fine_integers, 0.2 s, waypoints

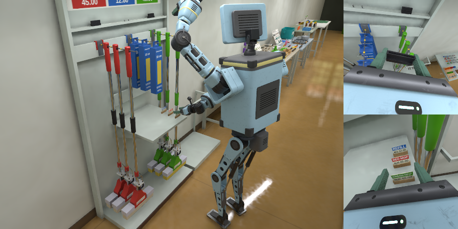R 499 157 60, 90 26 -36, 28 -96 1, 70. L 483 181 801, 87 -5 -50, -6 -100 1, 67. Base. Camera -865 1325 961, 69 -56 -46, -63 -78 0
49892,15711,5968,-24453,-3507,-16797,7017,48271,18093,80068,26884,-753,15551,6719,0,0,0

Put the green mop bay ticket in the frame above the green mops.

50018,15867,3968,-24453,-3507,-16781,6718,48241,18103,80000,26881,-758,15556,5769,11,10,0
